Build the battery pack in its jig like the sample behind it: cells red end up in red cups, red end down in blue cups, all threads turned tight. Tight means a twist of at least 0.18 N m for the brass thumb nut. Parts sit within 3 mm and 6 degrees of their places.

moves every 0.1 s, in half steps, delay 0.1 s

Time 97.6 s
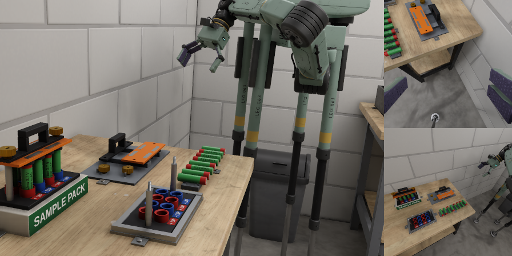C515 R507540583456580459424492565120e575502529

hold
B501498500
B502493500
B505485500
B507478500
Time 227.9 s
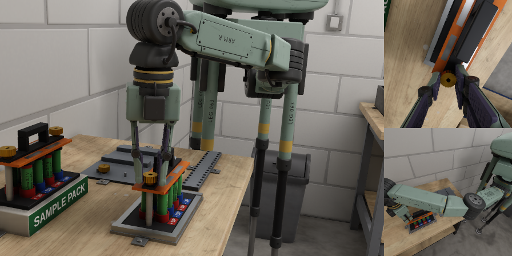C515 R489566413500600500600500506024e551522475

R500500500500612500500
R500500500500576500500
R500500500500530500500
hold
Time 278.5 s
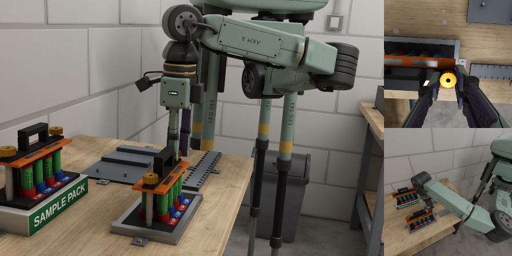C515 R498567447500600500530500595024e581523477

R498500502500612500500e500494502
R498500502500614500500e500484504
R500500502500612500500
R500500502500614500500
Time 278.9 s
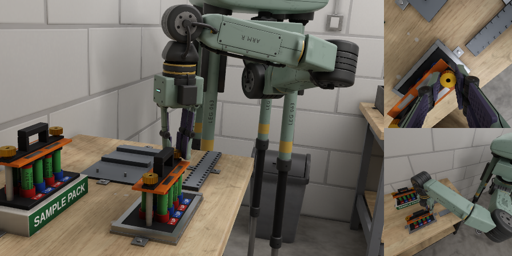C515 R498567447500600500592500540024e581522478

R500500502500614500500e500494502
R500500502500614500500
R500500502500612500500
R500500502500612500500
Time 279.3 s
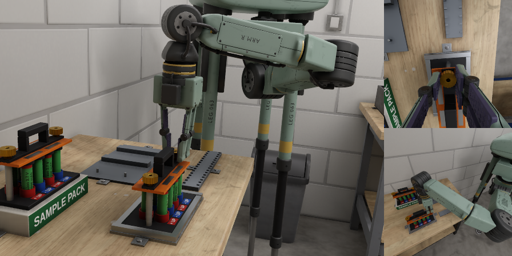C515 R498567447500600500590500457024e581523477

R500500502500584500500
R500500502500540500500
hold
hold
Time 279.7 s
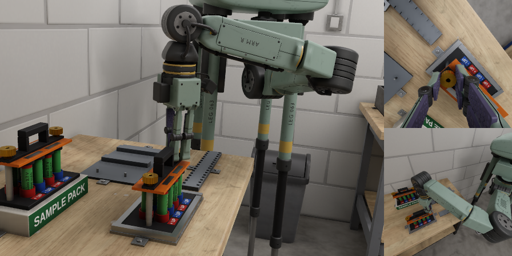C515 R498567448500600500552500414024e581526477

R500500502500498500510
R500500502500498500506
hold
hold
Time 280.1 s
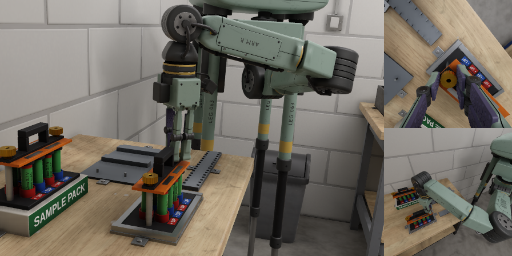C515 R498567448500600500552500414030e581526477

R500500500500490500500
R500500500500448500500
R500500500500406500500
R500500498500390500500
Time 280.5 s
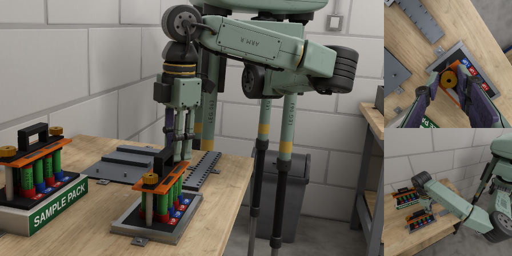C515 R498567448500600500565500424030e581525477

R500500498500386500500e502472508
R500500500500388500500
R502500500500388500500
R500500500500388500500
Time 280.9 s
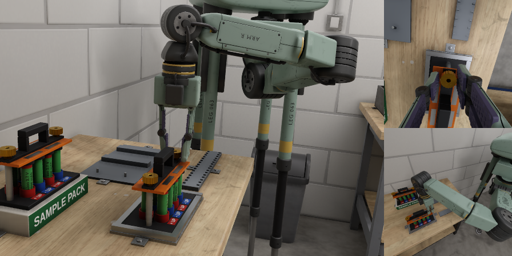C515 R497567448500600500600500499030e581520478

R500500500500384500500
R500498500500384502500
R502500500500388502500
R502500498500388500500e500492504
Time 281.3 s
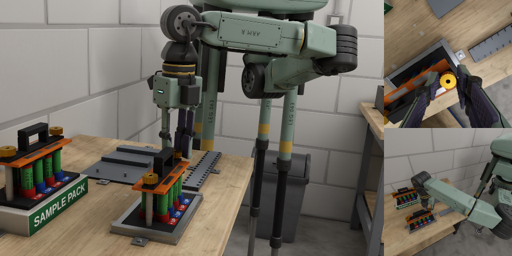C515 R498567448500600500566500575030e581514480

R500500500500386500500e498498500
R498500500500386500500e498494502
R500500500500386500500e500502498
R500500500500388500500
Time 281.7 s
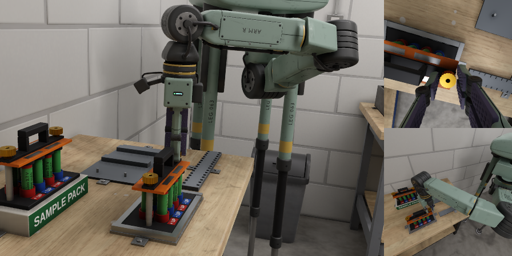C515 R498567448500600500487500599030e581512481

R500500500500388500500e500502500
R500498502500386500500e502506500
R500500500500388500500
R500500500500388500500e502500500
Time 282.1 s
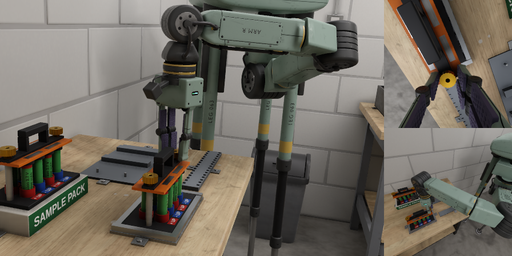C515 R498567448500600500417500555030e581513481

R500500500500386500500e502504498
R500502500500384500500e500504498
R500500500500384500500e500502500
R500500502500386500500
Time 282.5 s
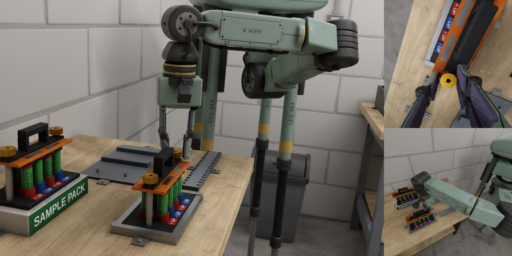C515 R498567448500600500404500473030e581513481

R500500500500386500500e500504498
R500498500500388500500
R500502500500396500500e500492504
R500500500500440500500
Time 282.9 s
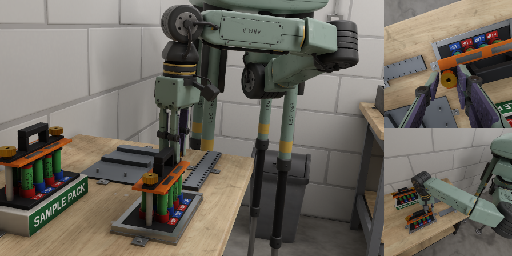C515 R498567448500600500457500410030e581512481

R500500500500478500500
hold
hold
R500500500500502500470
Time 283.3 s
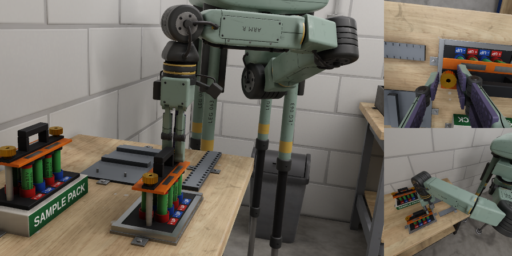C515 R498567448500600500484500401030e581511482

hold
hold
hold
hold
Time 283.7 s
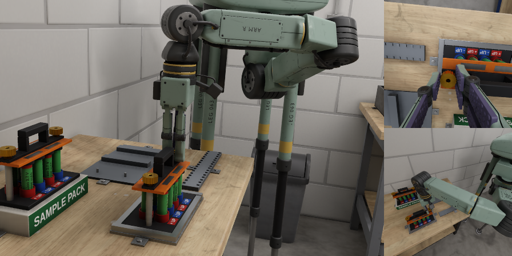C515 R498567448500600500483500401025e581511482

hold
hold
hold
R500500502500510500500
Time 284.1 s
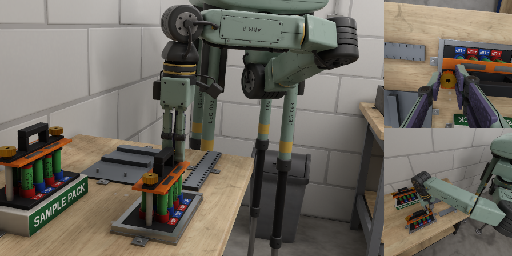C515 R498567448500600500483500402024e581511482

R500500502500552500500
R500500502500594500500
R500500500500610500500
R500500500500614500500
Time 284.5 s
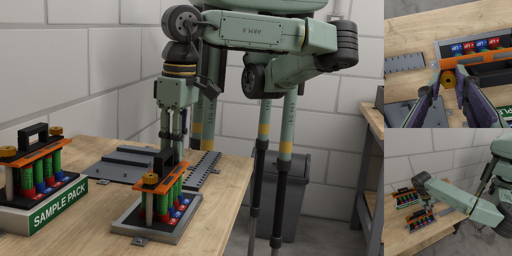C515 R498567448500600500449500414024e582514481

R500500500500614500500
R500500500500616500500
R500500500500616500500
R500500500500614500500
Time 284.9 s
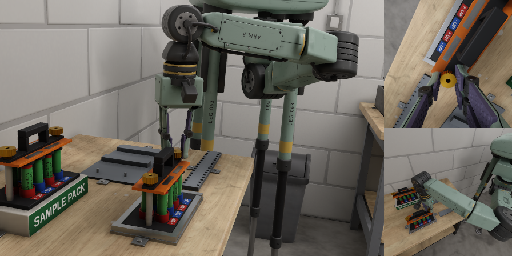C515 R498567448500600500402500482024e582519479

R500500500500612500500e500528492
R500500502500606500500
R500500502500584500500e500506498
R500500502500558500500e500482504
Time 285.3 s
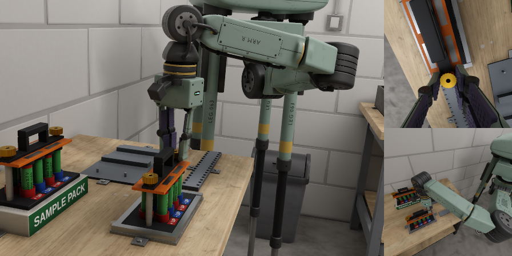C515 R498567447500600500421500561024e581524477

R500500502500548500500
R500500502500546500500
R500500502500544500500
R500500502500544500500
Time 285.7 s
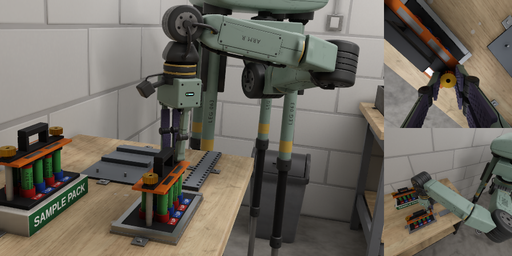C515 R498567447500600500451500587024e581523477

R500500502500546500500
R500500502500546500500
R500500502500546500500
R500500502500544500500e500486504
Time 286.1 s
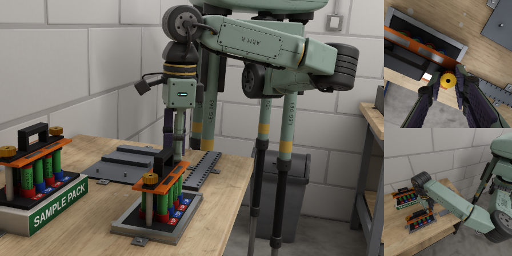C515 R498567447500600500484500599024e581524477

R500500502500544500500e504476508
R500500502500546500500
R500500502500546500500
R500500502500544500500
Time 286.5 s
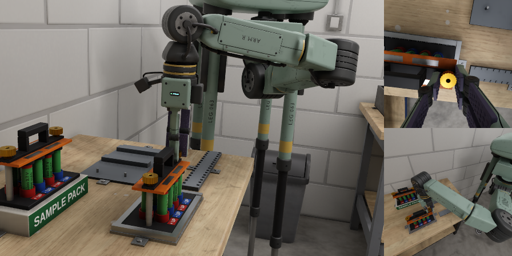C515 R498567447500600500517500599024e581522478

R500500500500496500500
hold
hold
hold
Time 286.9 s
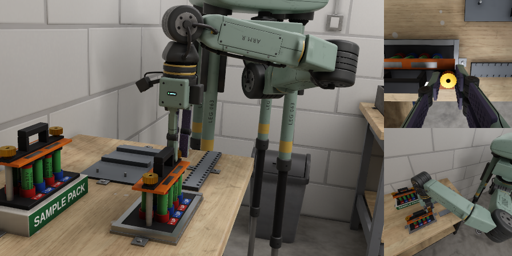C515 R498567447500600500525500597024e581522478

hold
R500500500500506500500
R500500500500514500500
R500500500500514500500
hold
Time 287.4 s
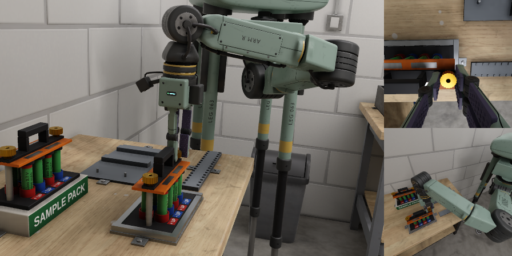C515 R498567447500600500529500596024e581523478

hold
R500500500500502500510
R500500500500502500509
hold
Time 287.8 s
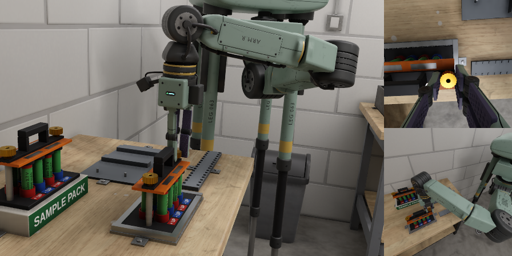C515 R498567447500600500531500595024e581523478

hold
R500498500
R500488500
R500474500
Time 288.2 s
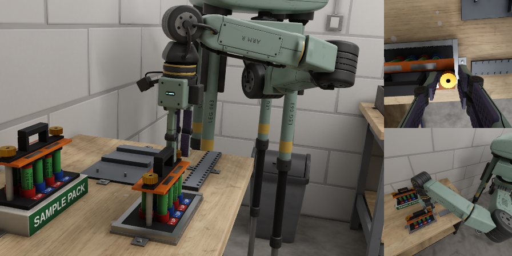C515 R498567447500600500532500595033e581523478

R500456500
R500444504498500500500
R507444516492500504500
R516452529484500509500
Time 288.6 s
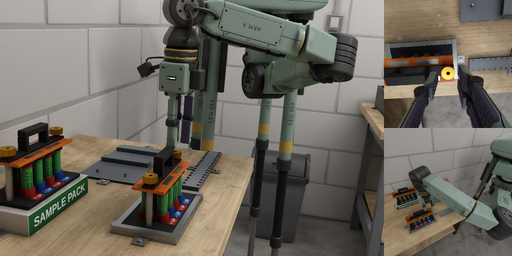C515 R498558448500600500532501595033e580518479

R529464552473500516500
R540470570463500520500
R545472580459500522500e609500552
R540476574463500522500
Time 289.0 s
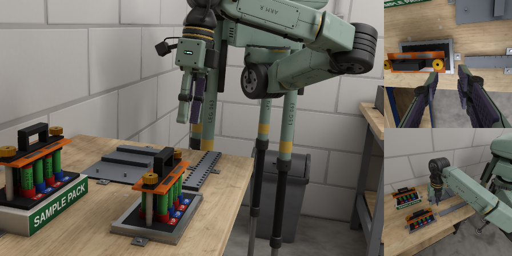C515 R503550458489597480531523592033e596514486

R529484554473500516500
R518490531484500509500
R507496514494500504500
hold
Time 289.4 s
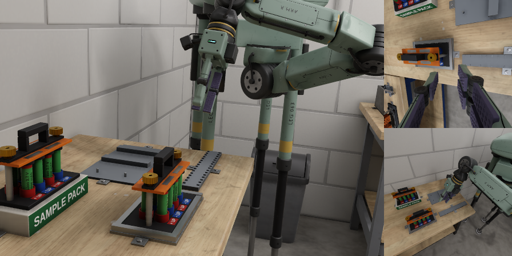C515 R510545470478588459526546585033e611515494

hold
hold
hold
hold
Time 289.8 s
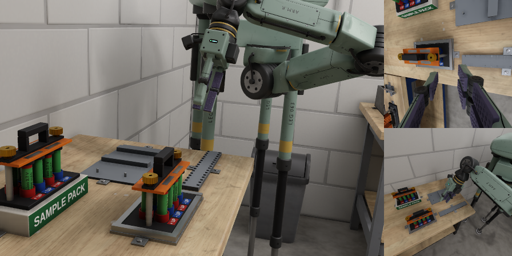C515 R510545471477588459526546585033e612515495

hold
hold
hold
hold
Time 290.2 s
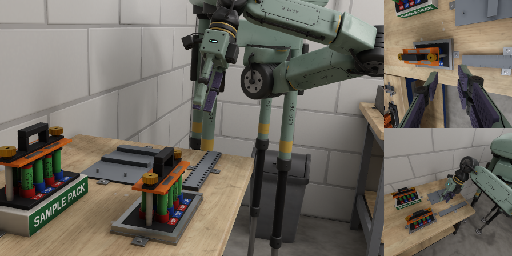C515 R510545471477588459526546585033e611515495

hold
hold
hold
hold
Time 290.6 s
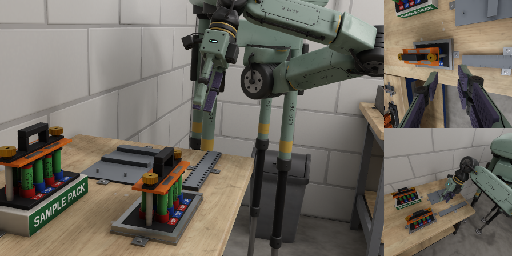C515 R510545471477588459526546585033e611515495

done
